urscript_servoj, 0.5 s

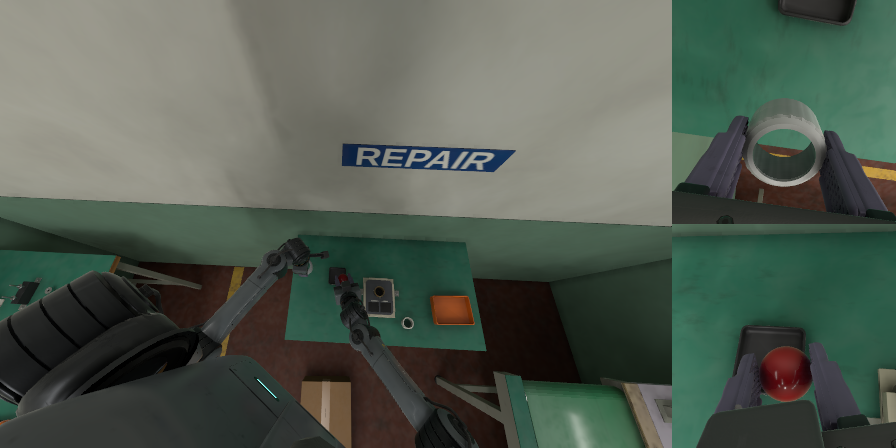R joints 20 10 -88 66 12 -22 39, 360 111 64, 49 52 -70, 74 -68 0, 42. L joints -20 2 5 99 -19 -79 138, 302 261 103, 0 0 -100, -84 -54 0, 58. Torso joints 693. Base. Camera 208 35 1003, 33 24 -91, 59 -80 0
servoj([0.3491, 0.1781, -1.5430, 1.1463, 0.2160, -0.3908, 0.6785]) # right
rq_move(140) # right
servoj([-0.3425, 0.0322, 0.0801, 1.7321, -0.3334, -1.3819, 2.4012]) # left
rq_move(97) # left
set_torso([0.693])
set_base([0.000, 0.000, 0.0000])

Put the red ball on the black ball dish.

servoj([0.3524, 0.1293, -1.5529, 1.0865, 0.1894, -0.3494, 0.6630]) # right
rq_move(167) # right
servoj([-0.3419, 0.0330, 0.0798, 1.7292, -0.3329, -1.3794, 2.4011]) # left
rq_move(123) # left
set_torso([0.694])
